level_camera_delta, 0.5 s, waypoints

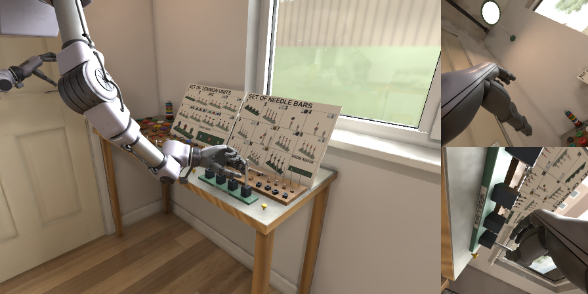R 69 352 707, 80 18 -57, 58 -1 82, 23, tips 15 28 124, 22 66 125, 5 65 125, -11 40 66, -27 38 59. L -735 95 1189, 52 37 77, -33 92 -22, 96, tips 15 12 123, 26 -105 124, 5 -106 125, -16 -106 122, -40 -102 103. Base. Camera 434, 0 35 94, 100 -1 0

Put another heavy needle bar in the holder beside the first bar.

R508486580529500563499t500500500i500501500m500499500r500500500l500500500 L500500500500500500500t500500500i500500500m500500500 B500500500
